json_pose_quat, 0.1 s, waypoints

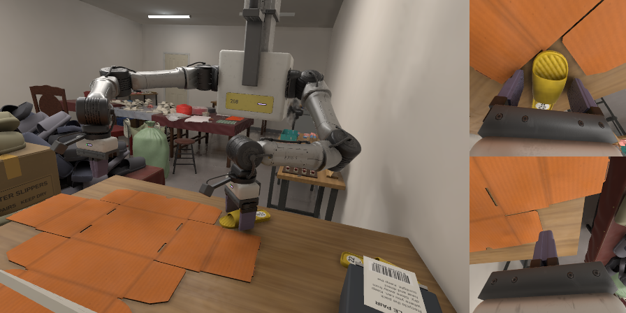R 601 -299 74, 0 0 -100, 4 -100 0, 0. L 572 115 19, 0 1 -100, -76 -65 -1, 78. Base. Camera 1108 239 351, -92 -25 -30, -29 95 8
{"right": {"position": [0.601, -0.299, 0.074], "rotation": [0.002, 1.000, 0.022, 0.000], "gripper": 0.000}, "left": {"position": [0.572, 0.115, 0.019], "rotation": [0.005, -0.908, 0.418, 0.003], "gripper": 0.078}, "base": [0.000, 0.000, 0.000]}

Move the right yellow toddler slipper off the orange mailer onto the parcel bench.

{"right": {"position": [0.602, -0.300, 0.075]}, "left": {"position": [0.572, 0.115, 0.020], "gripper": 0.071}, "base": [0.001, 0.000, 0.000]}
